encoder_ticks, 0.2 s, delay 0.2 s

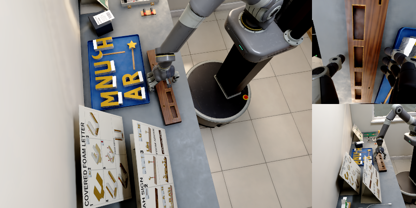R joints -11 43 -9 114 8 28 -8, 542 23 48, 0 0 -100, 99 -17 0, 107, tips 0 -66 176, 30 64 178, 0 64 178, -30 64 178. Torso joints 825. Base. Camera 787 500 1125, -14 -32 -94, -92 38 0
1927,2536,1943,3346,2142,2368,1960,107,0,-66,176,30,64,178,0,64,178,-30,64,178,825,0,0,2048

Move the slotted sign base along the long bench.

1932,2554,1950,3341,2149,2351,1962,108,0,-67,176,30,64,178,0,64,178,-30,64,178,825,0,0,2048
